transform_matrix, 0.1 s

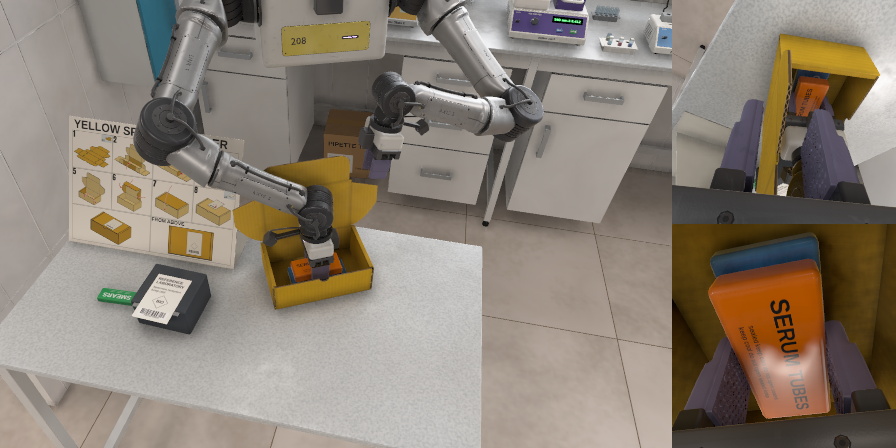R 458 -98 859, 0 1 -100, -100 -6 0, 52. L 369 51 1045, 9 -17 -98, 99 7 8, 30. Base. Camera 1256 -259 1758, -70 18 -69, 22 97 2
right matrix: 0.061 -0.998 0.002 0.458 -0.998 -0.061 0.008 -0.098 -0.007 -0.003 -1.000 0.859; gripper: 0.052
left matrix: -0.054 0.995 0.087 0.369 0.983 0.068 -0.169 0.051 -0.174 0.076 -0.982 1.045; gripper: 0.030
base: 0.000 0.000 0.000

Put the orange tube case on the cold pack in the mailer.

right matrix: 0.061 -0.998 0.004 0.458 -0.998 -0.061 0.008 -0.098 -0.008 -0.004 -1.000 0.858; gripper: 0.069
